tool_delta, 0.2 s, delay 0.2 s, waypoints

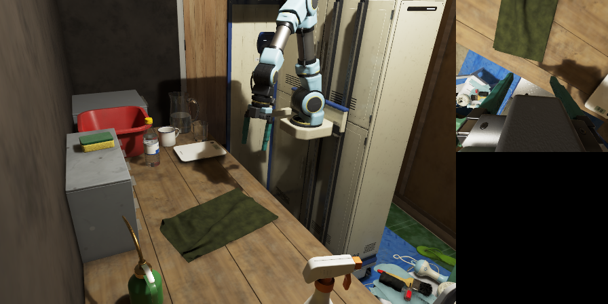R 99 476 1072, -13 98 -16, -74 2 67, 80. Camera 676, 0 43 90, 100 -1 0

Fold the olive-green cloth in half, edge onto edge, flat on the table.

R533495517500500500460
